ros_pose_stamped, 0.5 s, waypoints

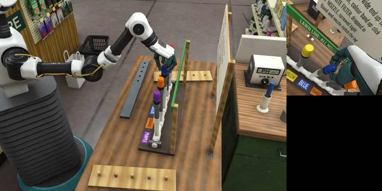R 595 -533 290, -1 0 -100, 81 -59 -1, 20, tips 10 29 124, 25 63 125, 6 63 125, -9 42 56, -22 41 51. Base. Camera 89 -1279 906, 35 67 -65, 87 -49 -3
pose: {position: {x: 0.5948, y: -0.5334, z: 0.2900}, orientation: {x: -0.891, y: -0.455, z: 0.001, w: 0.003}}
gripper: {position: 0.0195}
thumb: {thumb_x: 0.0097, thumb_y: 0.0287, thumb_z: 0.1236}
index: {index_x: 0.0249, index_y: 0.0630, index_z: 0.1252}
middle: {middle_x: 0.0063, middle_y: 0.0634, middle_z: 0.1254}
ring: {ring_x: -0.0093, ring_y: 0.0424, ring_z: 0.0563}
little: {little_x: -0.0217, little_y: 0.0415, little_z: 0.0513}
base: {forward: 0.0000, left: 0.0000, turn_left: 0.000}

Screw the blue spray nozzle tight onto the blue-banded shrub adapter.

pose: {position: {x: 0.5947, y: -0.5327, z: 0.3380}, orientation: {x: -0.892, y: -0.453, z: 0.002, w: 0.003}}
gripper: {position: 0.0610}
thumb: {thumb_x: 0.0142, thumb_y: 0.0086, thumb_z: 0.1246}
index: {index_x: 0.0239, index_y: 0.0852, index_z: 0.1252}
middle: {middle_x: 0.0060, middle_y: 0.0849, middle_z: 0.1254}
ring: {ring_x: -0.0102, ring_y: 0.0407, ring_z: 0.0642}
little: {little_x: -0.0217, little_y: 0.0398, little_z: 0.0560}
